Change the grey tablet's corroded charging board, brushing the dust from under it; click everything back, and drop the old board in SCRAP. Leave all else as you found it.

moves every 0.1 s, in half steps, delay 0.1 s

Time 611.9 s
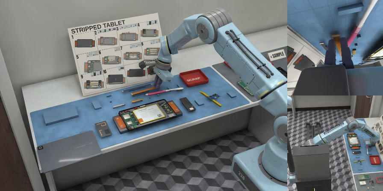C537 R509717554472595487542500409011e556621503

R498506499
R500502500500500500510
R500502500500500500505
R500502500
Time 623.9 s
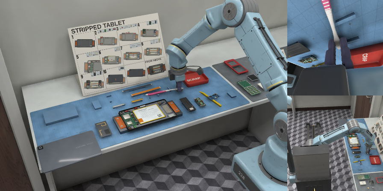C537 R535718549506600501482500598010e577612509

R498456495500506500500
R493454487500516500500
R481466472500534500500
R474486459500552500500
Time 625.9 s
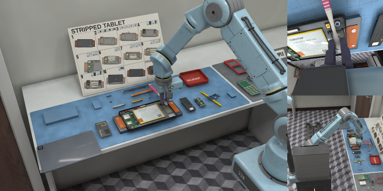C537 R516712517502600494592501539010e557600488

R500514500
R500508500
R500506500
R500506500
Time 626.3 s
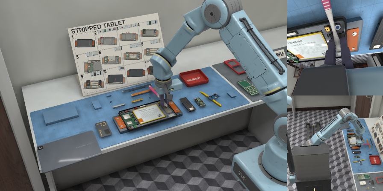C537 R516714518502600494592501539010e557601489

R495504497
R491504495
R502504501
R515504506
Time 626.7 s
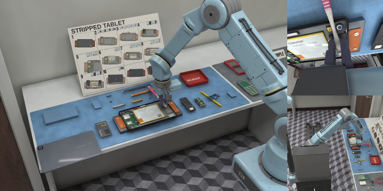C537 R515714517502600494592501539010e556601488

R505504503
R489504494
R496504498
R513504505
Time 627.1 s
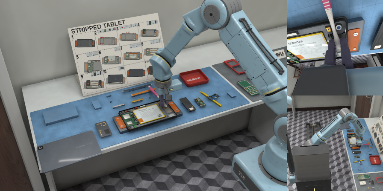C537 R515714517502600494592501539010e556601488

R505504503
R487504495
R495504497
R513504505
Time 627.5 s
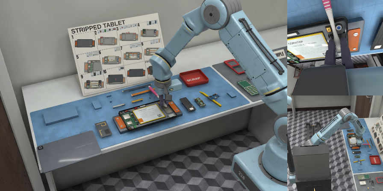C537 R515714517502600494592501539010e556601488

R505504503
R487504495
R495504497
R513504505
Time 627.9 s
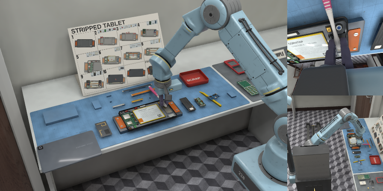C537 R515714517502600494592501539010e556601488

R505504503
R488504496
R495504497
R512504504
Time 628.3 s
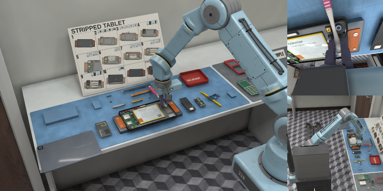C537 R515714517502600494592501539010e556601488

R506504501
R489504494
R495504497
R511504506
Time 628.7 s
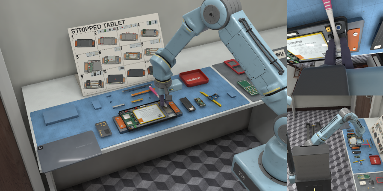C537 R516714517502600494592501539010e556601488

R505504503
R489504494
R495504497
R512504504
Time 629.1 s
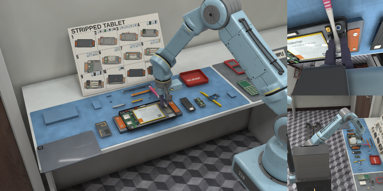C537 R515714517502600494592501539010e556601488

R504504502
R487504495
R495504497
R513504505
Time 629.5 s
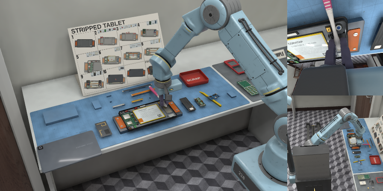C537 R516714517502600494592501539010e556601488

R505504503e505502507
R487504495e495506502
R495504497e499504502
R512504504e508500506
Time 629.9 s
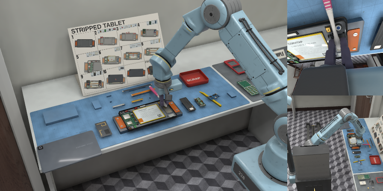C537 R516714517502600494592501539010e556601488

R504504502
R487504495
R495504497
R512504504
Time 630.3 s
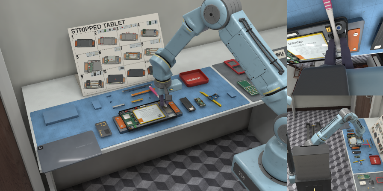C537 R515714517502600494592501539010e556601488

R505504503
R488504496
R495504497
R512504504
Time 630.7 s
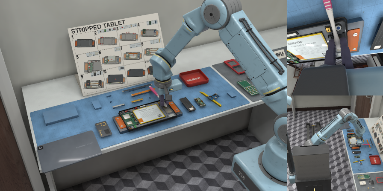C537 R516714517502600494592501539010e556601488

R504504502
R487504495
R495504497
R513504505
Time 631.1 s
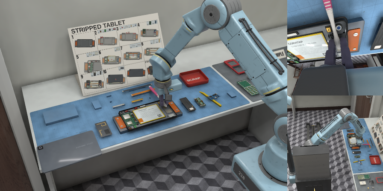C537 R515714517502600494592501539010e556601488

R505504503
R487504495
R495504497
R512504504
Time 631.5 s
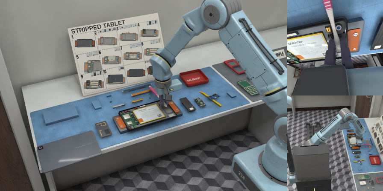C537 R515714517502600494592501539010e556601488

R505504503
R489504494
R498504492
R515504492
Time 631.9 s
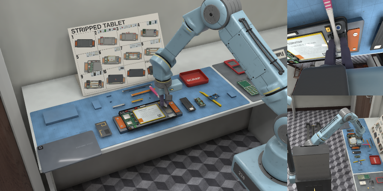C537 R516714517502600494592501539010e556601488

R509504487
R492504480
R501504485
R518504491
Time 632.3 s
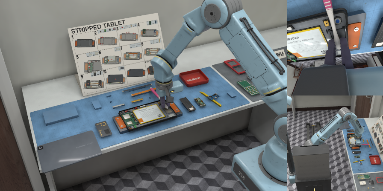C537 R517714514502600495592501539010e556600487

R511504488
R494504481
R499504484
R516504491
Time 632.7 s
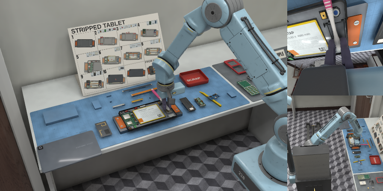C537 R518714511502600495592501539010e556598485

R508504493
R489504492
R483504493
hold
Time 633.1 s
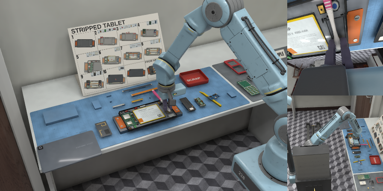C537 R518714510502600494592501539010e556598485

hold
R498504499
R500504500
R512504504
R519504508
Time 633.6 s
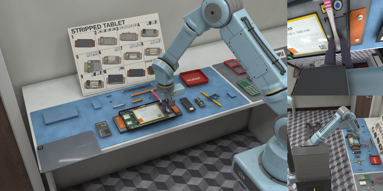C537 R518714510502600494592501539010e556598484

R505504503
R488504496
R496504498
R512504504
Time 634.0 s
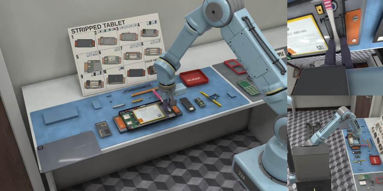C537 R519715510502600494592500539010e556598485

R504504502
R487504495
R495504497e502504505
R512504504
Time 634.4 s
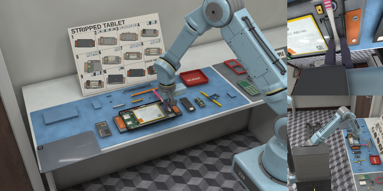C537 R519715510502600494592500539010e556598484

R505504503
R488504496
R495504497
R512504504
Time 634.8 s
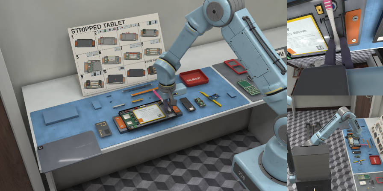C537 R519715510502600494592500539010e557598485

R504504502
R488504496
R496504498
R512504504
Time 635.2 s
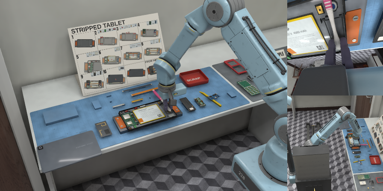C537 R519715510502600494592500539010e557598485

R504504502
R488504496
R496504498
R512504504
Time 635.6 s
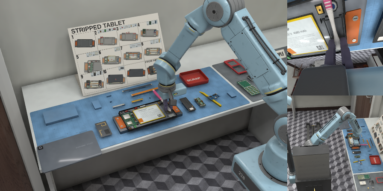C537 R519715510502600494592500539010e557598485

R504504502
R488504496
R496504498
R512504504
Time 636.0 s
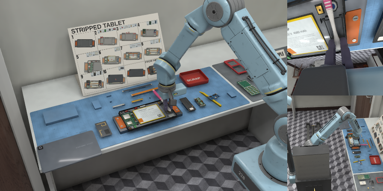C537 R519715510502600494592500539010e557598485

R504504502
R488504496
R496504498
R512504504
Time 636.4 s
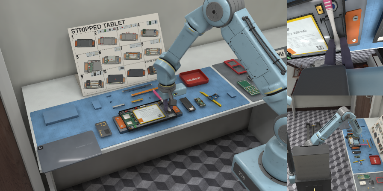C537 R519715510502600494592500539010e557598485

R504504502
R488504496
R496504498
R512504504
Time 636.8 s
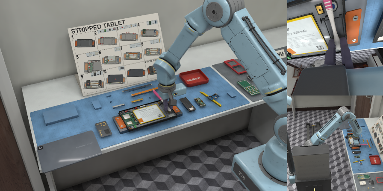C537 R518715510502600494592500539010e557598485

R504504502
R488504496
R496504498
R512504504
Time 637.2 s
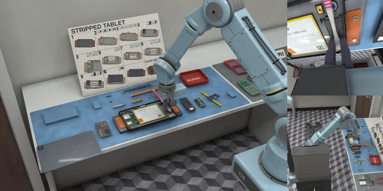C537 R518715510502600494592500539010e556598485

R504504502
R488504496
R496504498
R512504504
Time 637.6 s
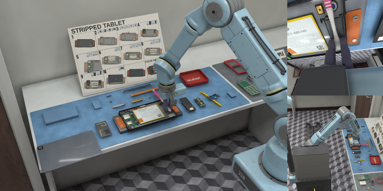C537 R518715510502600494592501539010e556598485

R504502502
R488502496
R496502498
R513502505
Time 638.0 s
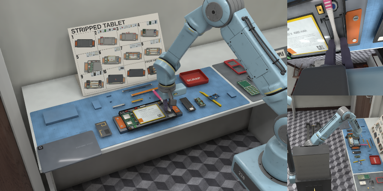C537 R519715510502600494592501539010e556598485

R504502502
R487502495
R496502498
R515502506
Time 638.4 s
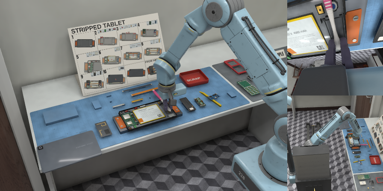C537 R518715510502600494592501539010e556598485

R517502507
hold
hold
R506486506
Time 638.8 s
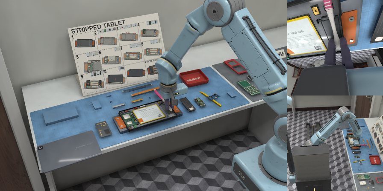C537 R521715511502600494592501539010e557598485

R511470513e522484501
R520470526e529484509
R528482537e528494515
R520492526e517498511
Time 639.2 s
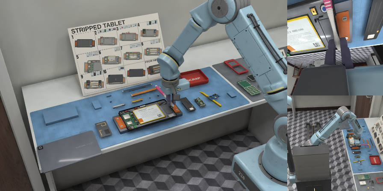C537 R524710515502600494592501539010e563595487

Re505500503
hold
hold
R504494518500480500500
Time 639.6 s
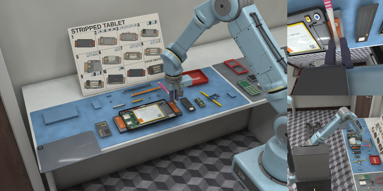C537 R526709517502600494592501539010e564595487

R511488535500458500500
R517492545500446500500
R516498547500440500500
R515502549500438500500
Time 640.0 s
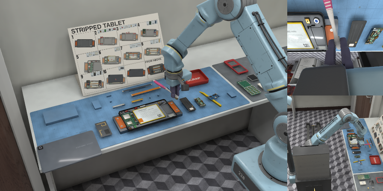C537 R528707523503600495579501562010e567596491

R517500550500436500500
R517500550500438500500
R517502550500438500500
R517500550500438500500
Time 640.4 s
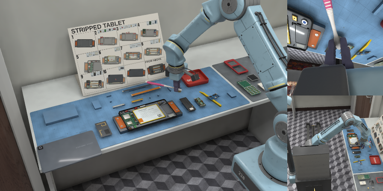C537 R531707536505600497536501593010e573601499

R517502550500438500500e531522532
R516514547500440500500
R514530541500446500500
R507544524502468501500
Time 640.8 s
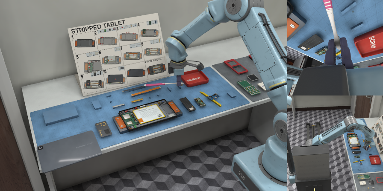C537 R535710546506600500490501600010e579607507

R502552508
R498538499500498500500
R498518499500500500510
R500504500500500500509
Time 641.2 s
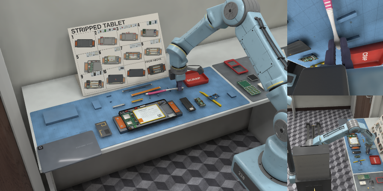C537 R535718548506600501481500598010e577612509

hold
hold
hold
hold
R500490500
